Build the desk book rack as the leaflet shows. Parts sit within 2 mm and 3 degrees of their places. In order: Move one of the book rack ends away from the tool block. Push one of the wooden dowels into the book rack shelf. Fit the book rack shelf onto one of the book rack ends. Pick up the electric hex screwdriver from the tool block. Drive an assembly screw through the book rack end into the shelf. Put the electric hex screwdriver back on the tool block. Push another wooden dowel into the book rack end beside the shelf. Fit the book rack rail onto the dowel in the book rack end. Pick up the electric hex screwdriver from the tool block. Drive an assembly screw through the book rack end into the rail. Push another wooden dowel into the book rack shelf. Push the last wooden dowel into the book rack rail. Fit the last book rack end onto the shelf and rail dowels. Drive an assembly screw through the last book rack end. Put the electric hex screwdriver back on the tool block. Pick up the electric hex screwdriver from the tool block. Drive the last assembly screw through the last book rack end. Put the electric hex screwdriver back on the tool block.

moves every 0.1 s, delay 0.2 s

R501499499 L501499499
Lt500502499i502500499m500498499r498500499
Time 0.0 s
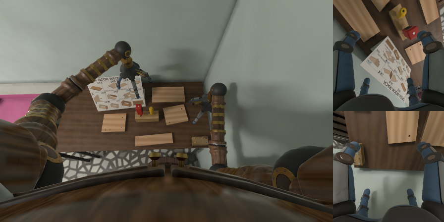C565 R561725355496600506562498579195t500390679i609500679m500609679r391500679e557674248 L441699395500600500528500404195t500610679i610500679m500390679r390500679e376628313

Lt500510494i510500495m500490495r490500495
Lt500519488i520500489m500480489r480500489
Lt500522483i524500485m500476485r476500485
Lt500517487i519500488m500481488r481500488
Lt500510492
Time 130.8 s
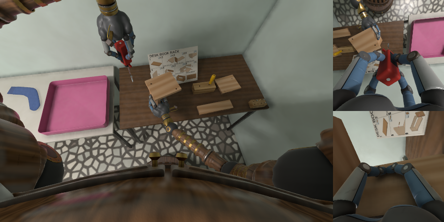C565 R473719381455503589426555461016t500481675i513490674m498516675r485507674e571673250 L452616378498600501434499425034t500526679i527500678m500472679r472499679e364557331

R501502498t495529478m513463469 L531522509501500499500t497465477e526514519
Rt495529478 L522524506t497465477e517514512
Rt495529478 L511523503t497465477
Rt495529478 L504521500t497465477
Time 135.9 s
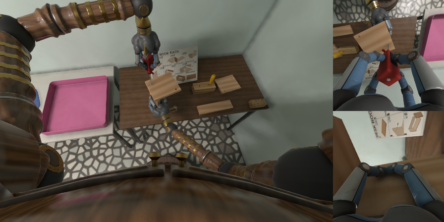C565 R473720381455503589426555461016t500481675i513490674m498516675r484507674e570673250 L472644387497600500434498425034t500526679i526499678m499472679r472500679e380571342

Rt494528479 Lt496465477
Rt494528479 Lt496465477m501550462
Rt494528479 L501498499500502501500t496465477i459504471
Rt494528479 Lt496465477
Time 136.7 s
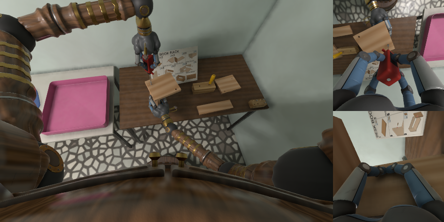C565 R473720381455503589426555461016t500481675i513490674m498516675r484507674e570673250 L472644387497600500434498425034t500526679i526499678m499472679r472500679e380571342

Rt494528479 Lt496465477
Rt494528479 Lt496465477r549497462
Rt494528479m516461465 Lt496465477
Rt494528479 Lt496465477
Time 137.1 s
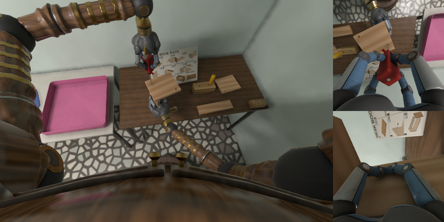C565 R473720381455503589426555461016t500481675i513490674m498516675r484507674e570673250 L472644387497600500434498425034t500526679i526499678m499472679r472500679e380571342

Rt494528479 L501500498t496465477r550497462
Rt494528479 L501503498t496465477i459504471
Rt494528479 L500506499t496465477
Rt494528479 L500507499500501500500t496465477
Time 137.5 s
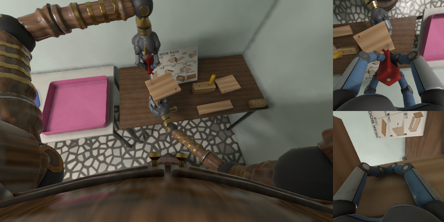C565 R473720381455503589426555461016t500481675i513490674m498516675r484507674e569673250 L472644387497600500434498425034t500526679i526499678m499472679r472500679e380571343

Rt494528479 Lt496465477m501550463
Rt494528479 L500508499t496465477
Rt494528479 Lt496465477
Rt494528480 Lt500464476i454501465r549500463
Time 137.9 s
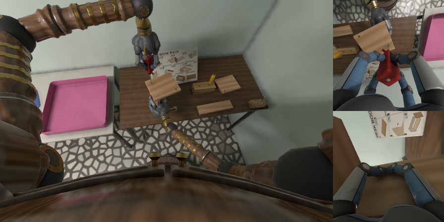C565 R473720382456503590426555461016t500481675i513490674m498516675r484507674e569674251 L472644388497600500434498425034t500526679i526499678m499472679r472500679e380572343

Rt494528480 L501508498
Rt494528480
Rt494528480 L500508498
Rt494528480 L500508498i456504467m505550463
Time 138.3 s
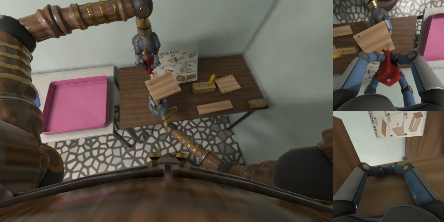C565 R473720382456503590426555461016t500481675i513490674m498516675r484507674e569674251 L472645388497600500434498425034t500525679i525497677m497472679r471501679e380572343

Rt494528480
Rt494528479 L501508498t500465476i458506468m508550463r551496462
Rt494528479
Rt494528479 L500508498
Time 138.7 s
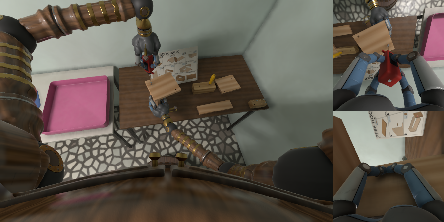C565 R473720382456503590426555461016t500481675i513490674m498516675r484507674e569674251 L472645388497600500434498425034t500525678i524496677m494472678r470502679e380572343

Rt494528479 L500508498i458507468m509550463r551495462
Rt494528479
Rt494528479m516461464 L501508498
Rt494528479 L501508498t499465477i458508468m509550463r551494462
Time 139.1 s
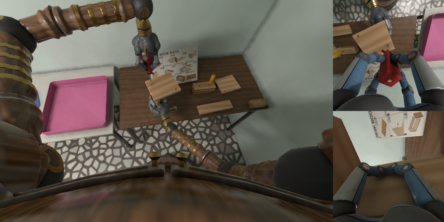C565 R473720382456503590426555461016t500481675i513490674m498516675r484507674e569674251 L472645388497600500434498425034t500525678i524496677m495472678r470502679e380573343

Rt494528479 L501509498
Rt494528479
Rt494528479 L500508497t500465476i456504466m505550463r551498462
Rt494528479
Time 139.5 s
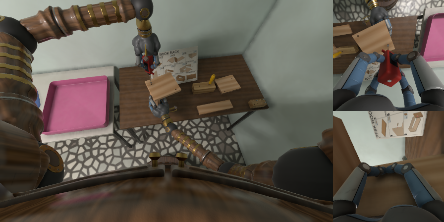C565 R473720382456503590426555461016t500481675i513490674m498516675r484507674e569674251 L472646388497600500434498425034t500525678i524496677m495471678r470502679e380573343

Rt494528480
Rt494528480 L501507498t500465477i459507469m511550464r552495462
Rt494528480 Lt500466477i462510470m515550463r553492461
Rt494528480
